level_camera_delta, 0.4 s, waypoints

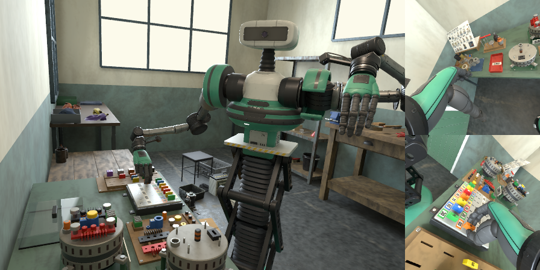R -222 497 1187, 7 99 -8, 43 -10 -90, 14, tips 15 32 123, 24 61 126, 6 61 125, -10 42 57, -22 41 51. L 370 115 690, 0 100 0, 49 0 87, 96, tips 15 12 123, 21 -106 124, 4 -106 125, -13 -107 122, -28 -104 102. Base. Camera 554, 1 22 97, 100 -6 0

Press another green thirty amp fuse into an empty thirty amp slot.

R495474519500500501501t500500501i500500500m500500500r500498508l501498507 L500500500 B500500500
